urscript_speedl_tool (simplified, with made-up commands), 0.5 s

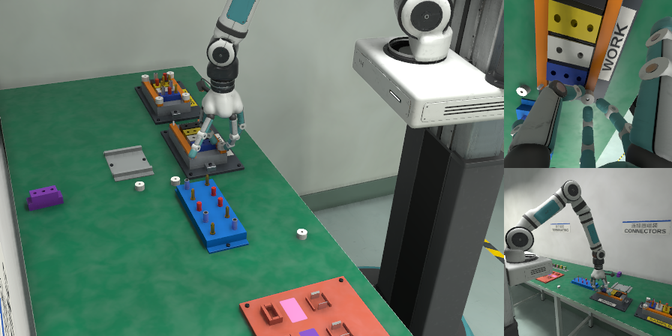R -49 814 1421, 0 100 0, 95 0 -30, 27, tips 0 -21 146, 113 -37 129, 13 18 147, -13 18 147, -112 -37 130. Base. Camera 884, 2 53 85, 100 -3 0

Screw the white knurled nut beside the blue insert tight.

speedl(in_tool([0.000, 0.000, 0.001, 0.01, 0.00, 0.49]), a=5)
rq_move(248)
set_thumb([0.000, 0.012, -0.005])
set_index([-0.002, 0.001, 0.001])
set_middle([-0.007, -0.010, -0.004])
set_ring([0.008, -0.011, -0.002])
set_little([0.000, 0.000, 0.000])
set_base([0.000, 0.000, 0.000])
